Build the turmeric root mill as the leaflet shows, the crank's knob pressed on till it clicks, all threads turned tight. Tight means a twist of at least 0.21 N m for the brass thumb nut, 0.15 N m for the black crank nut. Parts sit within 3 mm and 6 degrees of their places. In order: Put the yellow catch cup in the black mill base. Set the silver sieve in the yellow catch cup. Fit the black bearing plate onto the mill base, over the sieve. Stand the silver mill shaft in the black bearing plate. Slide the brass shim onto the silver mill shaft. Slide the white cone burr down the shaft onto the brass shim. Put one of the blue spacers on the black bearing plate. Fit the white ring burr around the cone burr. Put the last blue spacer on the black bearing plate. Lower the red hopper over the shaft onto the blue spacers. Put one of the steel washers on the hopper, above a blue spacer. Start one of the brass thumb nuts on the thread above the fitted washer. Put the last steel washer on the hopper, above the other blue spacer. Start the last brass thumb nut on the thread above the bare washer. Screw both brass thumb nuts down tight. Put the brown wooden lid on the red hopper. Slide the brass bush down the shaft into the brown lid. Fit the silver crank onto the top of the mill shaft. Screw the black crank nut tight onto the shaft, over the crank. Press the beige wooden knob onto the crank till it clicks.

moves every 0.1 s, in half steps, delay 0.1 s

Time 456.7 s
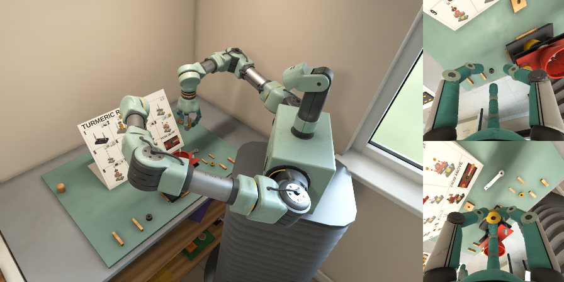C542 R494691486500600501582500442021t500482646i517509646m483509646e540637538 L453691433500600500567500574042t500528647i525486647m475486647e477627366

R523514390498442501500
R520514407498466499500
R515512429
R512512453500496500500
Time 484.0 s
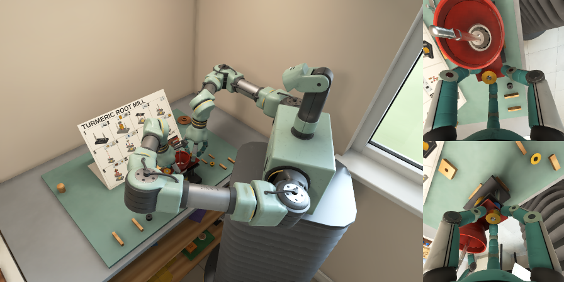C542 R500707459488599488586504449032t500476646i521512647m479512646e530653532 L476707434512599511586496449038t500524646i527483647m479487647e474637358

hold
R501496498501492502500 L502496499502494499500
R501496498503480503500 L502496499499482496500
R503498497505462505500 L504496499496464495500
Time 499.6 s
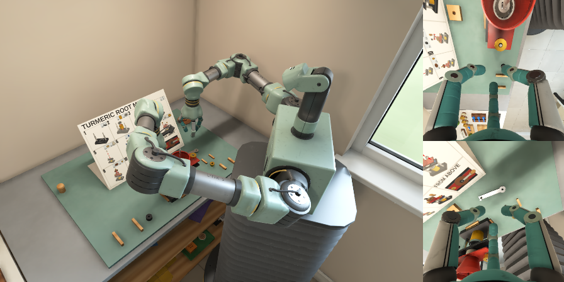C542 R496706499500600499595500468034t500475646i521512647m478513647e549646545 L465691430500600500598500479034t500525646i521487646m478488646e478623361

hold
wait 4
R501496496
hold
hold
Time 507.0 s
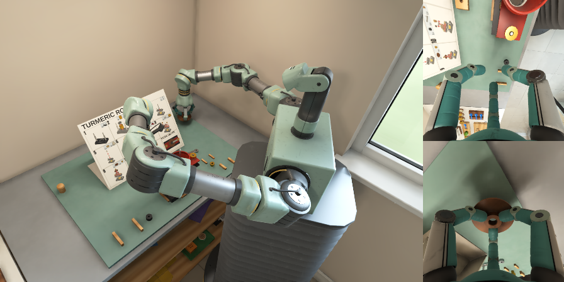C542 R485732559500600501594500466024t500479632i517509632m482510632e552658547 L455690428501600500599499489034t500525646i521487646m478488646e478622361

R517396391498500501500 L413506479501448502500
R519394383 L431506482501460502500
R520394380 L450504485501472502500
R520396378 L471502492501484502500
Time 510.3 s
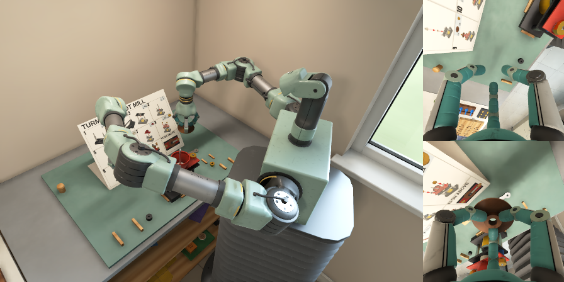C542 R491706503501600500589499454024t500479632i517509632m482510632e552645536 L435691432500600500599500511034t500525646i521487646m478488646e468626367

B510552423
B511555419
B512556416
B512557416
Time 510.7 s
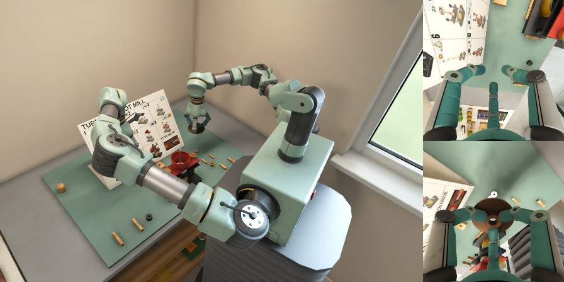C542 R504706503501600500577499436024t500479632i517509632m482510632e569646522 L433691446500600500599500489034t500525646i521487646m478488646e452627376

B512556416
B511554420
Rt500503499m507495496 B510550425
B508545432
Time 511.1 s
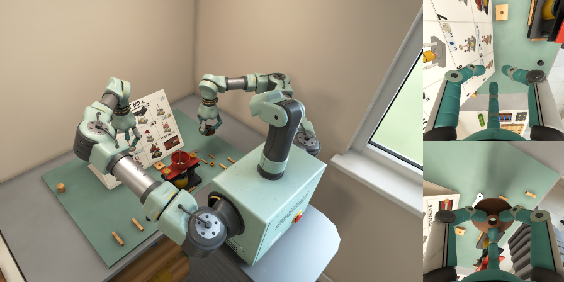C542 R516706500501600500560499420024t500479632i517509632m482510632e585646504 L434691460500600500594500467034t500525646i521487646m478488646e437627388

B507539440
B506533451
B504526462
B502518474
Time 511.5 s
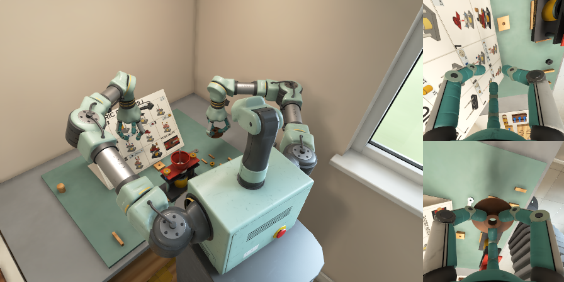C542 R524706497501600500546499411024t500479632i517509632m482509632e593646488 L437691470500600500588500453034t500525646i521487646m478488646e428626399

B501509487
hold
Ri494496497m508497496
hold
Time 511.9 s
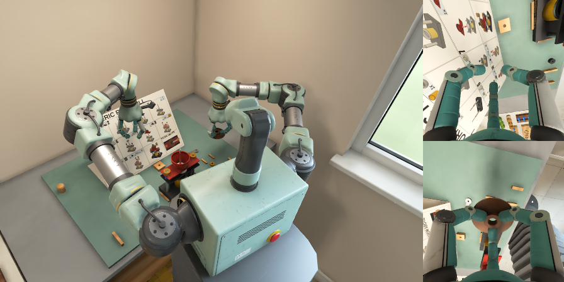C542 R526706496501600500543499410024t500478632i517509632m482509632e595646483 L438691472500600500586500450034t500525646i521487646m478488646e426626402

hold
hold
hold
hold
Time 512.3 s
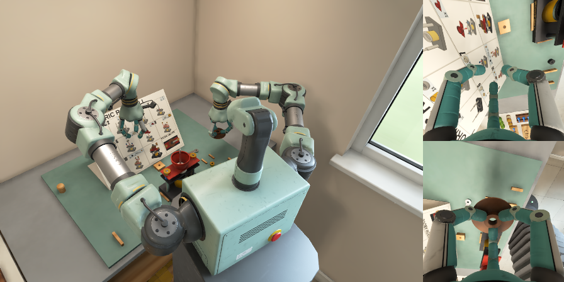C542 R526707496501600500543499410024t500478632i517508632m482509632e595646483 L438691473500600500586500450034t500525646i521487646m478488646e426626403

hold
hold
R495486491
R486474481
R471460464
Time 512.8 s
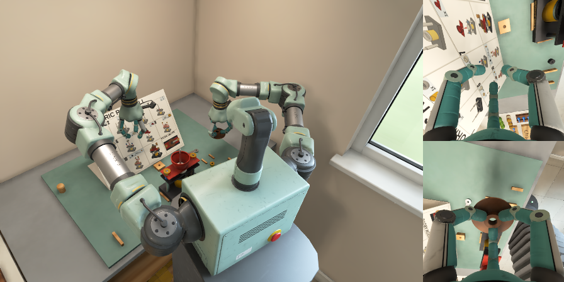C542 R526706496501600500543499410024t500478632i517508632m482509632e595645483 L438691472500600500586500450034t500525646i521487646m478488646e426626402

R458452447500504500500
R445446428500524500500
R432440413500548500500
R423438403500564500500
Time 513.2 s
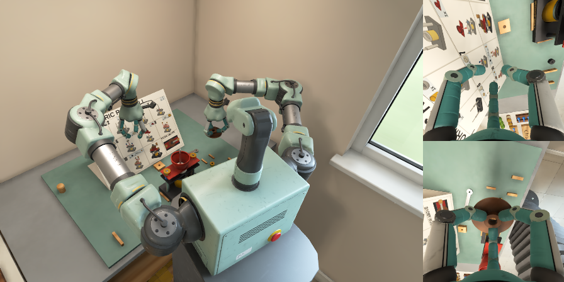C542 R520699488501600500540500408024t500478632i517508632m483509632e590642484 L438691472500600500586500450034t500525646i521487646m478488646e426626402

R418436398500566500500
R417438397500564500500
R418440394501564502500
R421446397501568502500t500504498i492497496m506496496
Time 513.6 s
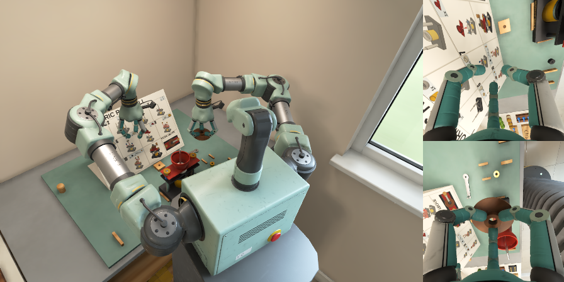C542 R506688471501600500503500400024t500478632i517508632m483509632e574638484 L438691472500600500586500450034t500525646i521487646m478488646e426626403

R425454403501568502500
R433468415500548500500
R442482427
R461500449
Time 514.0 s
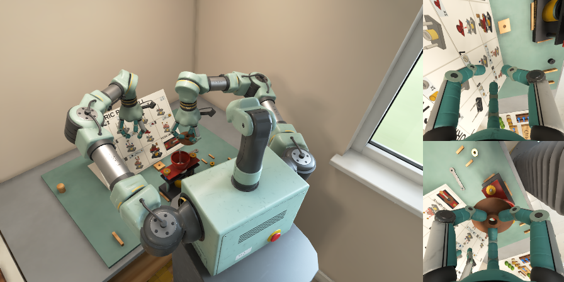C542 R493680454500600500465500406024t500478632i517509632m482509632e556635481 L438691472500600500586500450034t500525646i521487646m478488646e426626402

R477512469
R492512488
R501506496499500502500
hold
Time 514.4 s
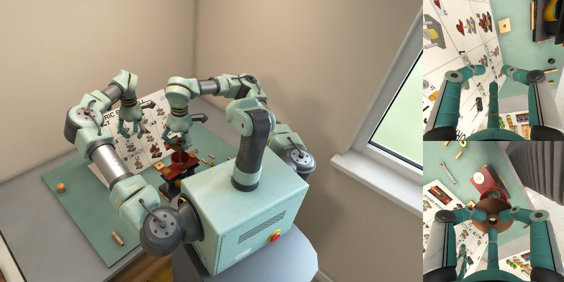C542 R487682447501600500463500407024t500478632i517509632m482509632e548636479 L438691472500600500586500450034t500525646i521487646m478488646e426626402

hold
R501498498
hold
hold
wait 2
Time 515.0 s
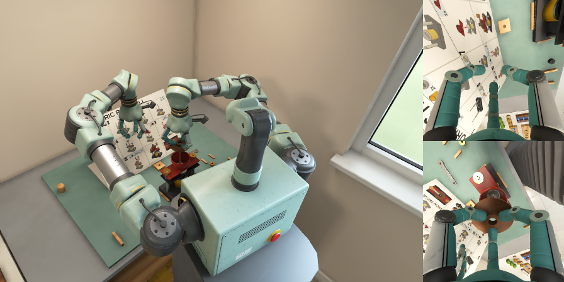C542 R487682447500600500463500407024t500478632i517509632m482509632e548637479 L438691472500600500586500450034t500525646i521487646m478488646e426626402

hold
R503508497
R505516496501500498500
R505522496
R503522497
R501528498
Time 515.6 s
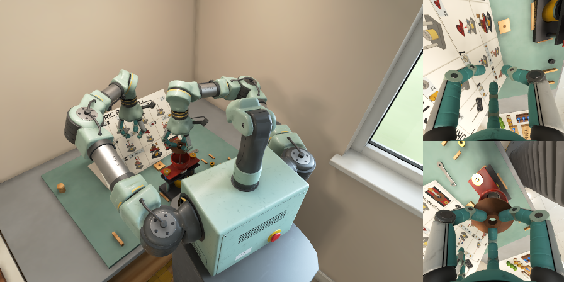C542 R488685447501600500463501407024t500478632i517509632m482509632e548638479 L438691472500600500586500450034t500525646i521487646m478488646e426626402

R501536498
R501542498
R501546498
R502540499
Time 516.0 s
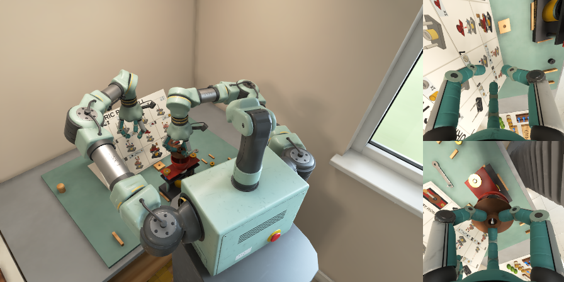C542 R488691447501600500462501407024t500478632i517509632m482509632e548643479 L438691472500600500586500450034t500525646i521487646m478488646e426626402

R502532499
R502520499
R501516498
R501510498
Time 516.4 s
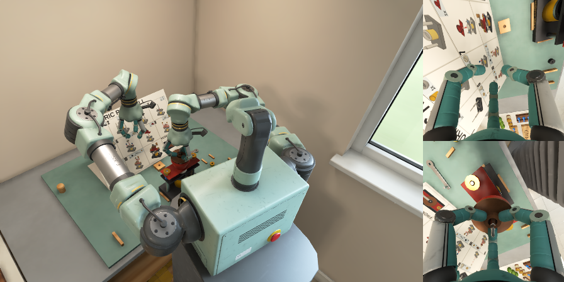C542 R488697447501600500463500407024t500479632i517509632m482509632e548647480 L438691472500600500586500450034t500525646i521487646m478488646e426626402

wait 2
Rt500503499i495497498m506498498 Lt500501500i502500500m499499500
Rt500501499i498499499m502499499
Rt500499500i501500500m499500500 Lm499499500
Rt500498500i502501500m498501500
Rt500497500i503502500m497502500
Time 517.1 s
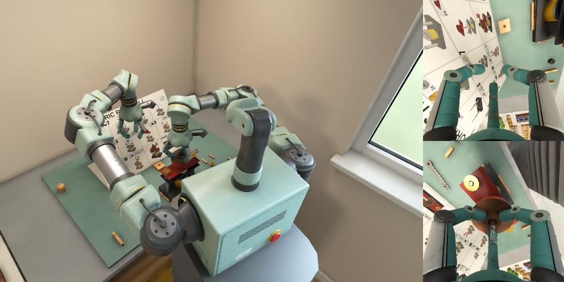C542 R488698447501600500463501407027t500477632i518509632m481509632e548648480 L438691472500600500586500450037t500526646i523487646m477487646e426626402

Rt500496500i504502500m496502500
Rt500492501i508506501m493505501
Rt500492501i509506501m493506501
Rt500493501i508506501m494506501
Rt500495501i506504501m495505501
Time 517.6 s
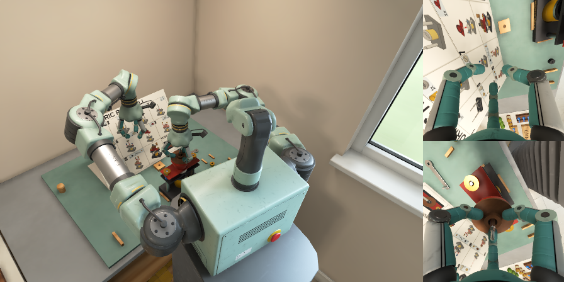C542 R488698447501600500463501407040t500471632i524513632m476513631e548648480 L438691472500600500586500450037t500526646i523487646m477487646e426626403

Rt500498502i500500501m500501501
Rt500502501i495497499m504497499
Rt500505500i492495498m508495498
Rt500506499i492495497m508495497
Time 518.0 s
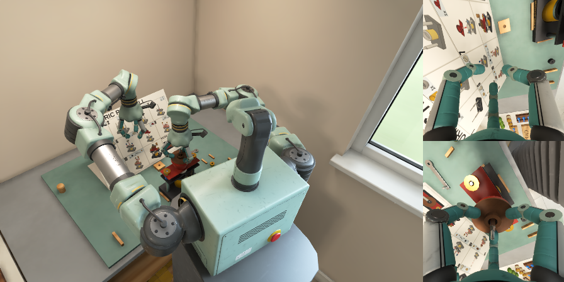C542 R488698447501600500462501407045t500468633i526515632m474515632e548648480 L438691472500600500586500450037t500526646i523487646m477487646e426626403

R501498498t500504498
R502486499t500499501i505503503m495503503
R504470507i507504503m493504503
R511458532
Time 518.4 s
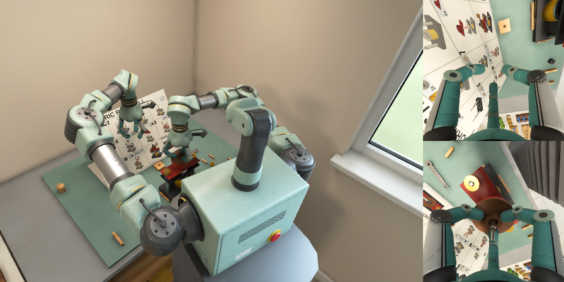C542 R488698447501600500463501407032t500473631i520511630m480512630e548648480 L438691472500600500586500450037t500526646i523487646m477487646e426626402

R519458561m498501501
R527460596
R531462618
R535464633501502502500
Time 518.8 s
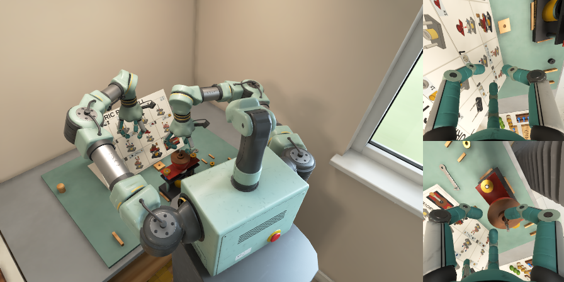C542 R490692456501600500463500407043t500471633i526515633m474515633e554642481 L438691472500600500586500450037t500526646i523487646m477487646e426626402

R536468635
R536470637
R536470637 L503496497
R536470637 L514494498
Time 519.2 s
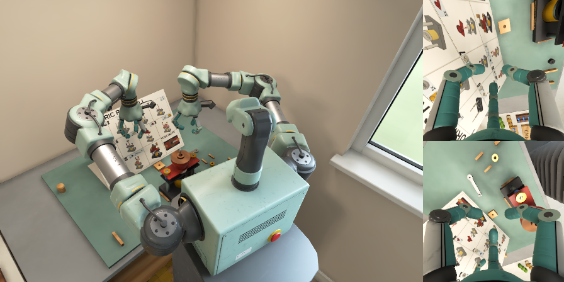C542 R496686481500600500462500408043t500471633i526515633m475515633e565637483 L438691472500600500586500450037t500526646i523487646m477487646e426626402

R536470637 L533494499
R536470635 L563502501
R534470630 L590516504
R529474612 L618532506500498500500
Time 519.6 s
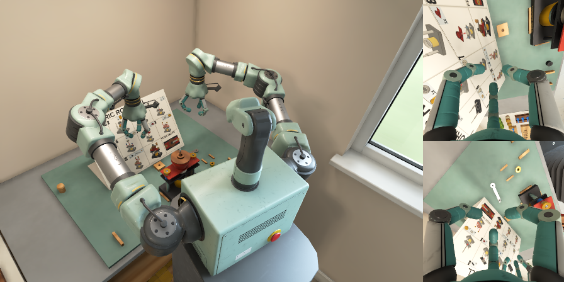C542 R502681505500600499462499408043t500471633i526515633m475515633e568632482 L443691473500600500586500450037t500526646i523487646m477487646e427626404

R524478593 L637542507
R516484566 L647550507
R510486545 L649552506500498500500
R506492521 L649554506
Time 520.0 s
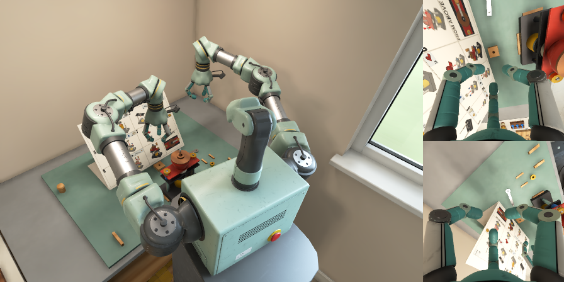C542 R506678524500600499462499408043t500471633i526515633m475515633e562629481 L465698475500600500587500450037t500526646i523487646m477487646e435629411

L648554508
L648556508500498500500
R500498494500500500500 L646558509
L641564506501496498500
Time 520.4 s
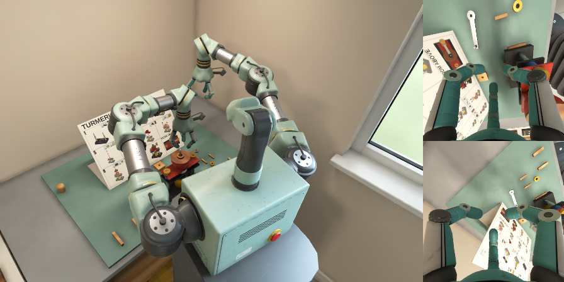C542 R507677527500600500462500408043t500471633i526515633m475515633e559628480 L491708477499600500587500451037t500526646i523487646m477487646e451636421

L633568506
L611570504502498499500
L588568502
L552558500
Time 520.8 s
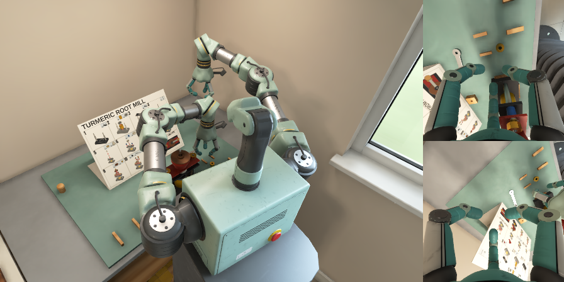C542 R507677527500600500462500408043t500471633i526515633m475515633e559628480 L515720479500600500588500453037t500526646i523487646m477487646e470645428

L527546499
L508526498
hold
hold
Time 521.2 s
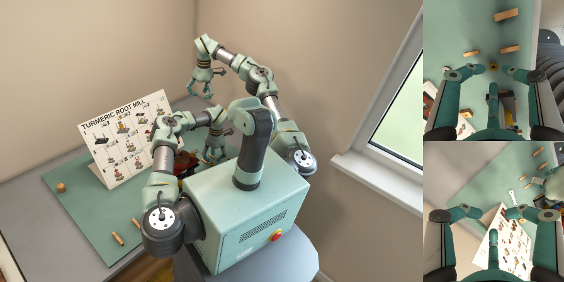C542 R507677527500600500462500408043t500471633i526515633m475515633e559628480 L522730480499600500588500453037t500526646i523487646m477487646e477652429

hold
hold
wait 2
R500496494 L496496495
hold
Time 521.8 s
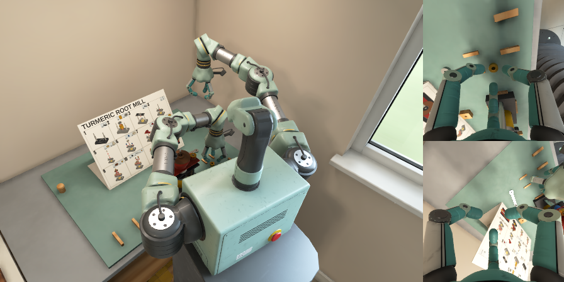C542 R507677527500600500462500408043t500471633i526515633m475515633e559628480 L523730480500600500588500453037t500526646i523487646m477487646e477652429

R500496492
hold
hold
hold
L498510494
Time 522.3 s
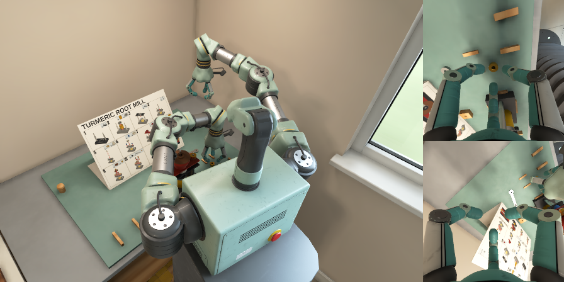C542 R507677527500600500462500408043t500471633i526515633m475515633e559628480 L522730480500600500588500453037t500526646i523487646m477487646e477652429

L498522494499500498500
L498536494
L499538496
L499532496
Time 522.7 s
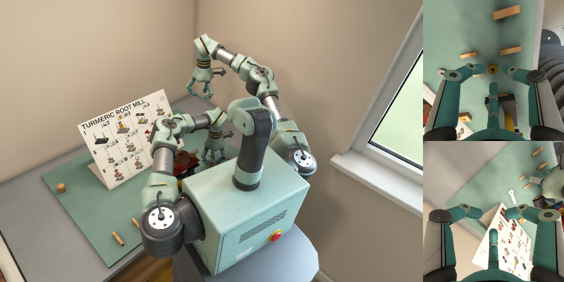C542 R507677527500600500462500408043t500471633i526515633m475515633e559628480 L522733480500600500588500453037t500526646i523487646m477487646e477655429

L501520496
L499508496
hold
hold
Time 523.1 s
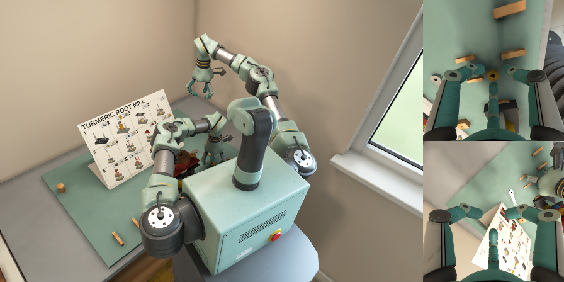C542 R507677527500600500462500408043t500471633i526515633m475515633e559628480 L522738480500600500588499453037t500526646i523487646m477487646e478658429

hold
Lt500497500i497502500m503502500
Lt500496500i496502500m504502500
Lt500496500i496502500m504502500
Lt500496500i496502500m504502500
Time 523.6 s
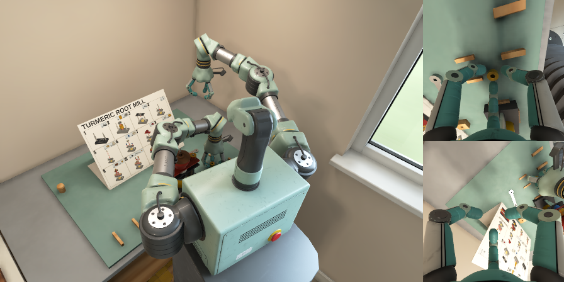C542 R507677527500600500462500408043t500471633i526515633m475515633e559628480 L522738480500600500588499453031t500523646i521489646m480488646e478658429

Lt500496500i496502500m504503500
Lt500496500i496502500m504503500
Lt500496500i496502500m504503500
Lt500496500i496502500m504502500
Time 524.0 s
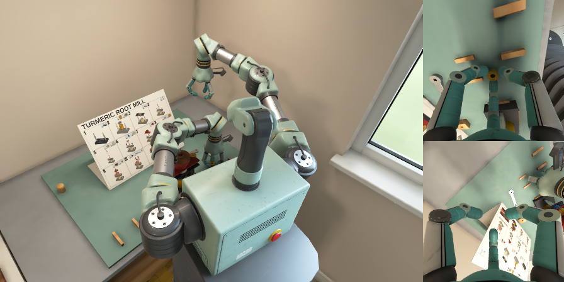C542 R507677527500600500462500408043t500471633i526515633m475515633e559628480 L522738480500600500588499453021t500518646i516491647m484491647e478658429

Lt500496500i499500500m501500500
Lt500498499i496502498m504502498
Lt500495497i490505495m510505495
Lt500491495i485509492m515509492
L499494496i486508492m514508492
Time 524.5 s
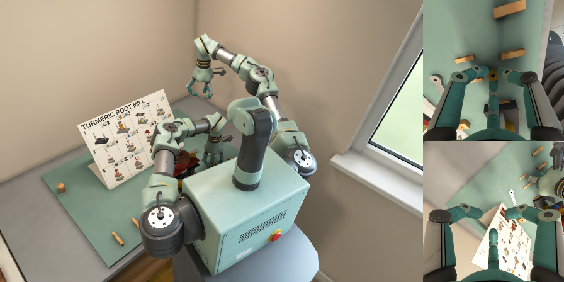C542 R507677527500600500462500408043t500471633i526515633m475515633e559628480 L522738480500600500588500453018t500516646i515491647m486492647e478658429

L499480496
L499460496i487507493
L494432493e485462500
L488406487e472446497
